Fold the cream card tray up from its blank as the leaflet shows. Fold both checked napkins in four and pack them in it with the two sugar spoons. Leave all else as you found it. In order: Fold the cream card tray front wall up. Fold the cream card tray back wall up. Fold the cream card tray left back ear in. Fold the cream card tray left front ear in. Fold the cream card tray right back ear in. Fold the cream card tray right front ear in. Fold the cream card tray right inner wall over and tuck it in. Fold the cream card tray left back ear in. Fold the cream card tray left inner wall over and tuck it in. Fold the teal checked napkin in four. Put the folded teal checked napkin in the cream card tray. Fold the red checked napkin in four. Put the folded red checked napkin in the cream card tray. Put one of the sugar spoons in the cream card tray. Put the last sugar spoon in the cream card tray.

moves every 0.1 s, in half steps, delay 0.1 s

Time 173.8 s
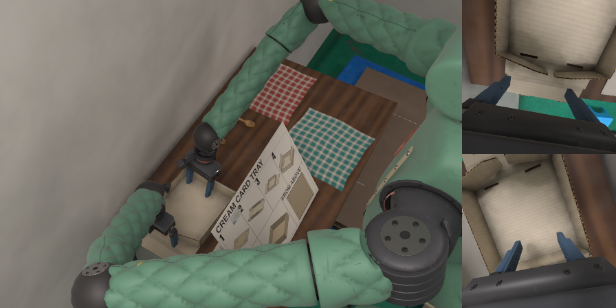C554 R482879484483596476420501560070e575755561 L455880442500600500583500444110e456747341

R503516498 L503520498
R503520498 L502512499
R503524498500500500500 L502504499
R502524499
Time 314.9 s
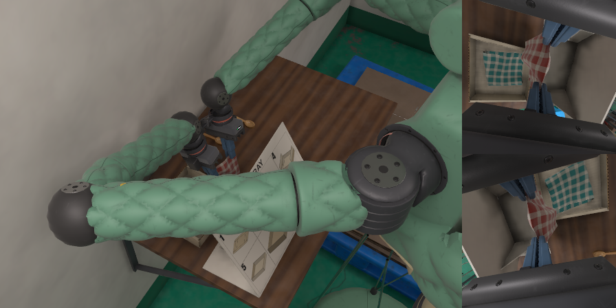C554 R509839483520593468421535551003e594739568 L498839465536593492579465449003e446722366

R504504419493500490500 L506506420493500490500
R504508426493500490500 L506508427493500490500
R506512437494500491500e465532463 L504510436493500490500
R506518457495500494500e473528468 L504516456493500493500
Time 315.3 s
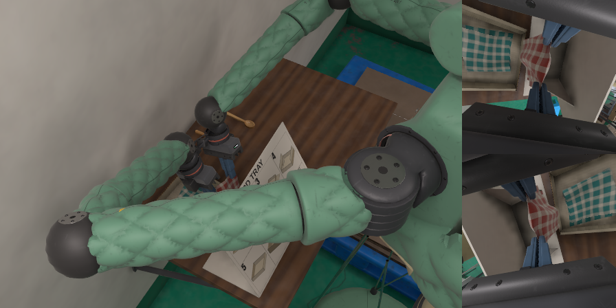C554 R510841467527589464424543549003e587745561 L498841449543589487576457451003e448724353

R504522474 L504522474
R504526491498500499500 L504528491497502498500
R504530498498500499500 L502530497
R503530500498500496500 L503530500498500499500
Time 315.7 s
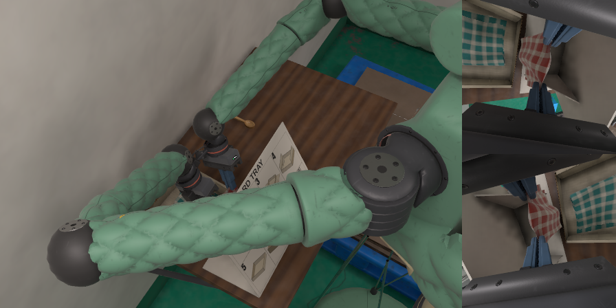C554 R510847464529588462425545548003e585750558 L498847446545588485574454451003e448727353

R503528500 L504528498498500499500
R503516500 L502516497
hold
R504496498
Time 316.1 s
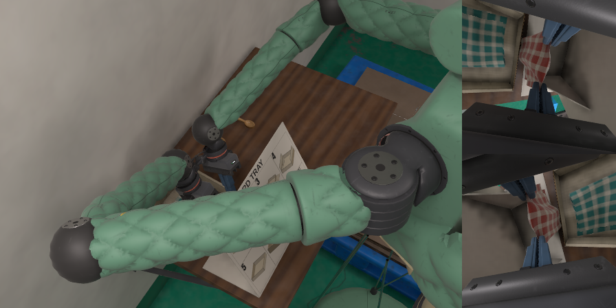C554 R510851464530587462426547548003e585753557 L498852445546587484574453452003e448729355

L504496501
hold
hold
R503498502
